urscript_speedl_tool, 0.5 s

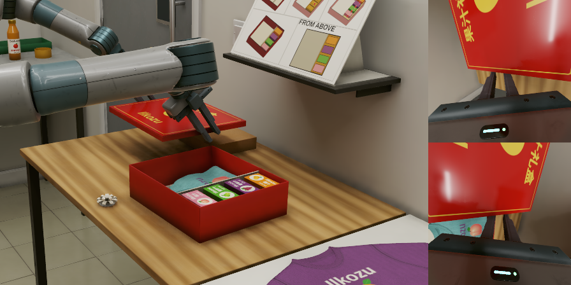R 3 581 1719, 46 82 35, 68 -58 45, 21. L -193 582 2005, 49 82 30, -67 58 -47, 21. Base. Camera 714, 1 33 94, 100 -2 0

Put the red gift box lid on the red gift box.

speedl(in_tool([-0.089, -0.040, -0.039, 0.00, 0.00, -0.01]), a=5) # right
rq_move(213) # right
speedl(in_tool([0.089, 0.049, -0.037, -0.02, -0.01, -0.01]), a=5) # left
rq_move(213) # left
set_base([0.000, 0.000, 0.000])
